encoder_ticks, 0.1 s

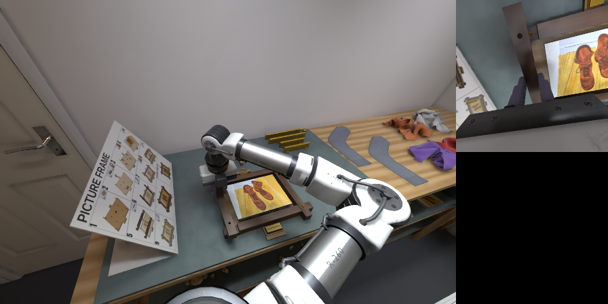R joints 78 94 -83 124 -83 94 47, 620 -107 935, 0 0 -100, 0 -100 0, 25. Torso joints 624. Base. Camera 252 -25 1426, 74 -23 -64, -30 -96 0
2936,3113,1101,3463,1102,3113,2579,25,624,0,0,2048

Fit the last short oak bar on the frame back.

2941,3110,1097,3461,1097,3111,2572,0,624,0,0,2048
